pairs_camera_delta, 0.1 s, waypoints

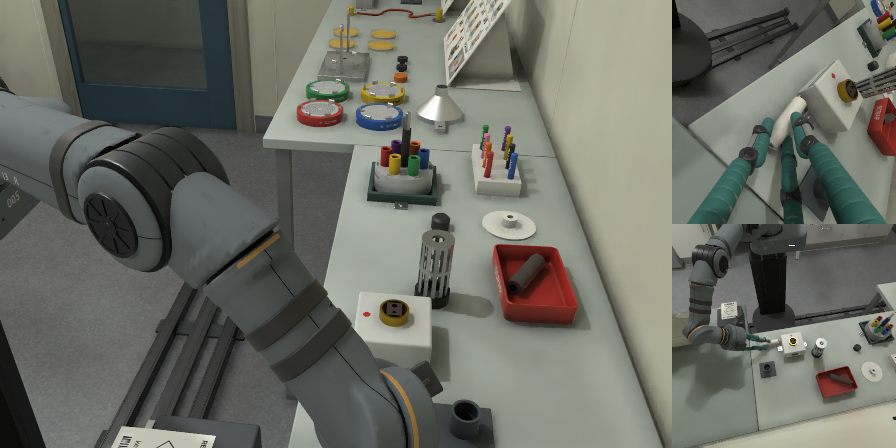R 30 210 757, 0 21 98, 2 -98 21, 29. Base. Camera 613, 1 -84 -54

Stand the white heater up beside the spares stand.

position x=+0 y=-22 z=-15 rotation rx=-0.1 ry=+0.4 rz=+0.7 grip=-11 | base forward=+0 left=+0 turn_left=+0.0
